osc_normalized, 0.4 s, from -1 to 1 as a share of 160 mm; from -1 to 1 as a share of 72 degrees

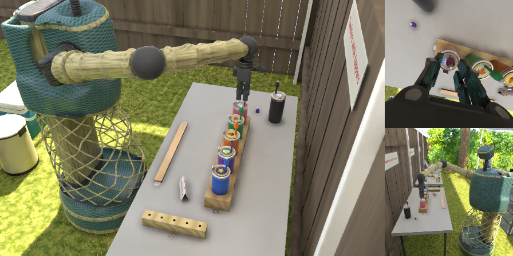R 803 71 218, 1 0 -100, 7 -100 0, 36. Base. Camera 1065 -1313 1147, -27 73 -63, 94 34 -1

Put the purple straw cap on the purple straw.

[0.009, 0.032, 0.199, 0.000, 0.000, 0.000, 0.36, 0.000, 0.000, 0.000]
